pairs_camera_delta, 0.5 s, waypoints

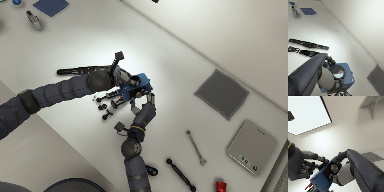R -21 1 907, -30 -62 72, 84 -53 -11, 38, tips 15 20 125, 24 73 125, 7 74 126, -10 40 65, -22 40 58. L -46 -66 927, 71 27 66, 45 55 -70, 31, tips 17 -16 124, 16 -79 126, 6 -45 62, -10 -43 56, -22 -42 51. Camera 1019, 8 -44 -90

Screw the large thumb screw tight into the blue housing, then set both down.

R: position x=+0 y=+0 z=+0 rotation rx=+17.1 ry=+36.8 rz=-43.3 grip=+1 thumb thumb_x=+0 thumb_y=+0 thumb_z=+0 index index_x=+0 index_y=+1 index_z=+0 middle middle_x=+0 middle_y=+0 middle_z=+0 ring ring_x=+0 ring_y=+0 ring_z=+1 little little_x=+1 little_y=-1 little_z=+2 | L: position x=+0 y=+0 z=-1 rotation rx=-0.1 ry=+0.0 rz=+0.0 grip=-15 thumb thumb_x=+4 thumb_y=-35 thumb_z=-10 index index_x=+3 index_y=+35 index_z=-11 middle middle_x=+0 middle_y=+0 middle_z=+0 ring ring_x=+0 ring_y=+0 ring_z=+0 little little_x=+0 little_y=+0 little_z=+0
